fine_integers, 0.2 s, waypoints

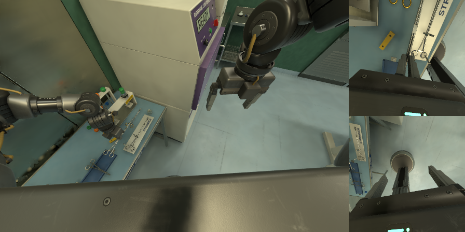R 340 -184 1337, 0 0 -100, 0 -100 0, 110. L 411 306 983, 0 0 -100, -41 -91 0, 8. Camera 121 -4 1622, 55 -3 -83, -6 -100 0
33993,-18431,133716,-31402,10,-27,11000,41098,30599,98312,30707,-6627,22,787

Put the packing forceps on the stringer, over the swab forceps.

34005,-18410,133704,-31393,38,-18,11000,44347,25609,98239,30733,-6524,12,9
